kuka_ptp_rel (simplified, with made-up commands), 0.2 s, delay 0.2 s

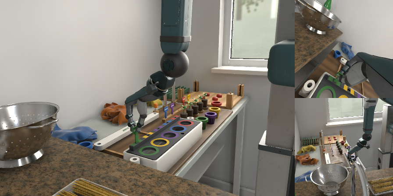R joints 89 49 127 -37 8, 86 -466 148, 9 -6 -99, -10 -99 5, 3, tips 15 37 124, 21 54 126, 4 56 125. Torso joints 824. Base. Camera 638 -41 427, -80 -54 -26, -55 83 -4

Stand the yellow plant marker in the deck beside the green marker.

GRIP(15.3)
SET_thumb({thumb_x 0.0, thumb_y 1.8, thumb_z -0.1})
SET_index({index_x -0.1, index_y -1.9, index_z -1.1})
SET_middle({middle_x 0.0, middle_y -1.5, middle_z -1.1})
